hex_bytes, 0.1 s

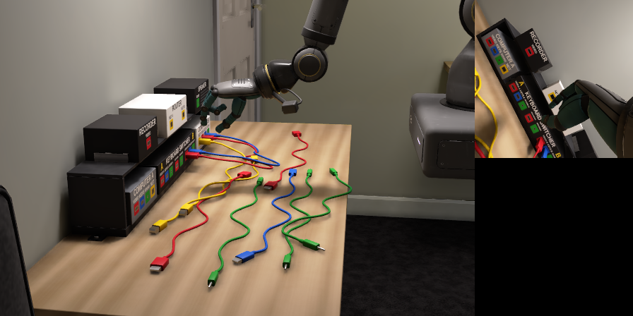R -50 278 1208, -46 86 24, -89 -45 -10, 8, tips 13 24 104, 13 54 105, 5 36 62. Base. Camera 1165, 0 28 96, 100 1 0

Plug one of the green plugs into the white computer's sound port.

80A7DD7F67F17D68E5E40800800800800800800800800800800800800
